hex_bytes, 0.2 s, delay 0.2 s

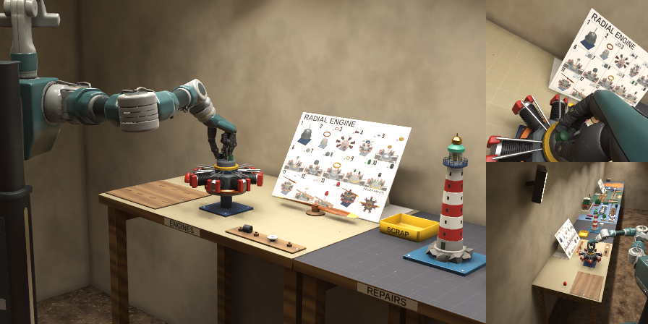R -64 459 2155, 0 100 5, 87 -3 49, 7, tips 15 34 125, 25 57 127, 6 56 125, -10 43 56, -22 42 51. Base. Camera 1433, 0 22 98, 100 0 0

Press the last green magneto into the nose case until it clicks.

8338016DB800800800C1B7FD7A78027F18718017F68888078037E98297FA7F5824800800800
